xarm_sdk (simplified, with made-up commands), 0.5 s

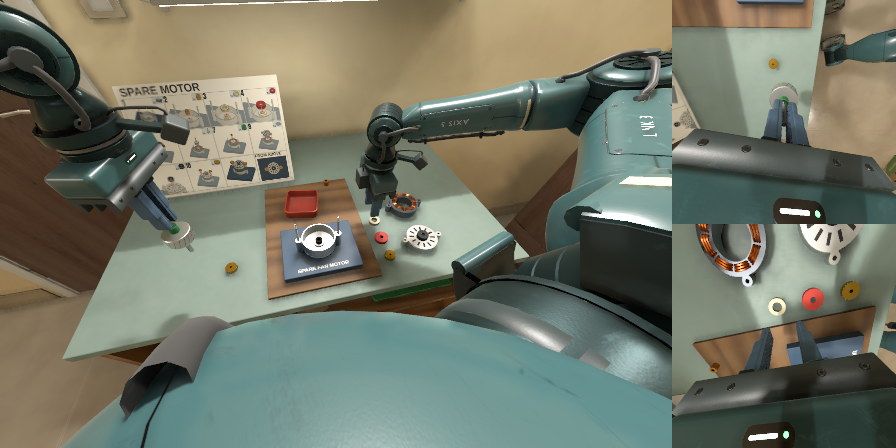R 401 -315 76, 1 -1 -100, -96 29 -1, 34. L 425 79 223, 0 0 -100, -87 49 0, 7. Base. Head -29 50. Camera 97 -38 481, 56 -32 -76, -49 -87 0
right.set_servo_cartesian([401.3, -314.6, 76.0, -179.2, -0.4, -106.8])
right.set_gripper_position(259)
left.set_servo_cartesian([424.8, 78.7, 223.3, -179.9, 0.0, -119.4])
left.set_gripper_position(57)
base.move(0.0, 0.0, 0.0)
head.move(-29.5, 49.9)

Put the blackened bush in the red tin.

right.set_servo_cartesian([391.8, -222.3, 141.9, -179.2, -0.4, -106.8])
right.set_gripper_position(207)
left.set_servo_cartesian([424.8, 78.6, 223.8, -179.8, 0.0, -119.4])
left.set_gripper_position(3)
head.move(-29.4, 49.8)
